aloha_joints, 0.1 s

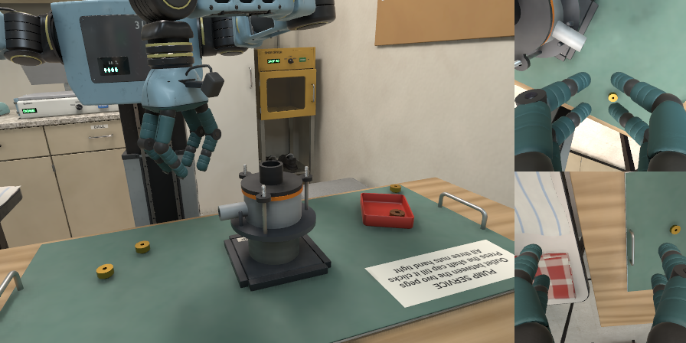R joints 111 54 -102 103 -77 93 138, 471 -235 243, 0 0 -100, 0 100 0, 112, tips 19 -66 131, 19 66 131, -19 66 131, -19 -66 131. L joints 99 33 -98 93 -83 87 7, 496 114 180, 0 1 -100, 61 -79 -1, 19, tips 19 18 131, 19 -17 130, -19 -18 130, -19 17 130. Torso joints 744. Base. Camera 966 146 322, -93 15 -33, 17 98 -4
[1.724, 0.569, -1.705, 1.617, -1.448, 1.518, 0.127, 0.17, 0.019, 0.018, 0.131, 0.019, -0.017, 0.130, -0.019, -0.018, 0.130, -0.019, 0.017, 0.130, 1.944, 0.938, -1.777, 1.794, -1.339, 1.619, 2.409, 1.00, 0.019, -0.066, 0.131, 0.019, 0.066, 0.131, -0.019, 0.066, 0.131, -0.019, -0.066, 0.131, 0.744, 0.000, 0.000, 0.000]

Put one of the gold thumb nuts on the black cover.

[1.653, 0.421, -1.729, 1.544, -1.496, 1.446, 0.212, 0.18, 0.019, 0.018, 0.132, 0.019, -0.018, 0.131, -0.019, -0.018, 0.131, -0.019, 0.018, 0.131, 1.943, 0.939, -1.776, 1.794, -1.339, 1.618, 2.408, 1.00, 0.019, -0.066, 0.131, 0.019, 0.066, 0.131, -0.019, 0.066, 0.131, -0.019, -0.066, 0.131, 0.744, 0.000, 0.000, -0.001]
